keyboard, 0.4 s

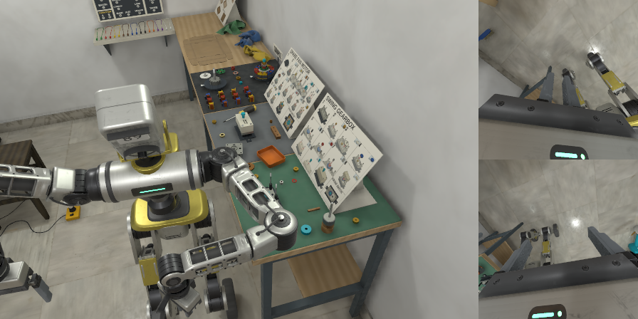R -551 763 378, 0 100 0, -99 0 -17, 110. L -198 944 433, 0 100 0, -79 0 61, 18. Base. Camera 1055, -3 67 74, 100 5 0

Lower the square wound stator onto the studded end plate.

R> d2 s1 L> d1 B 0 0 8.7
